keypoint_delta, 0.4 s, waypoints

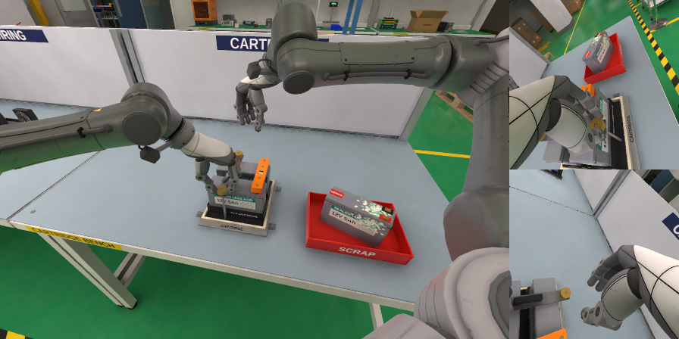R -9 258 512, 0 100 0, -61 0 79, 36, tips 14 25 134, 25 77 135, 6 77 135, -12 77 132. L -83 358 368, -1 100 0, -98 -1 -21, 14, tips 16 -37 133, 27 -68 135, 4 -67 135, -12 -64 131. Base. Head -24 39. Camera 484, 0 63 77, 100 0 0

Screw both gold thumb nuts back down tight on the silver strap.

R500500500498501504503501497t500501499i500500499m500500500r500500500 L503500502514500512490500488t503471487i496518493m502509496r500500500 B500500500 E501500
